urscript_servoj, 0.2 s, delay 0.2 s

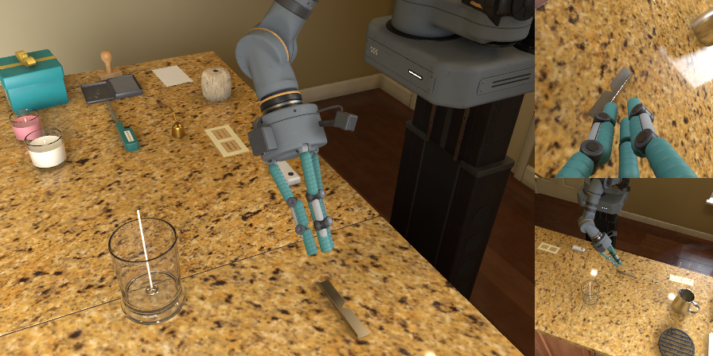R joints -95 101 57 90 39 62 -61, 462 309 89, 1 66 -75, 7 75 66, 16. Torso joints 894. Camera 769 791 598, -34 -75 -57, -91 42 0
servoj([-1.6618, 1.7643, 0.9936, 1.5789, 0.6740, 1.0824, -1.0615])
rq_move(224)
set_torso([0.894])

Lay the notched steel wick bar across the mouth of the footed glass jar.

servoj([-1.6967, 1.7434, 1.1315, 1.4833, 0.7512, 1.0493, -1.1574])
set_torso([0.893])
